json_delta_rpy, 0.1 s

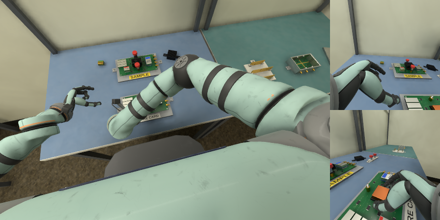R 377 1 29, 67 0 -74, 1 -100 1, 29, tips 13 11 104, 13 67 105, 5 37 58. L 400 184 130, 23 -73 -65, -95 -31 0, 42, tips 13 -2 104, 13 -77 105, 5 -36 62. Base. Head -14 63. Camera 85 -13 610, 37 -11 -92, -24 -97 2

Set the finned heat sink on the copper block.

{"right": {"position": {"x": 0.3, "y": -0.1, "z": 0.8}}}
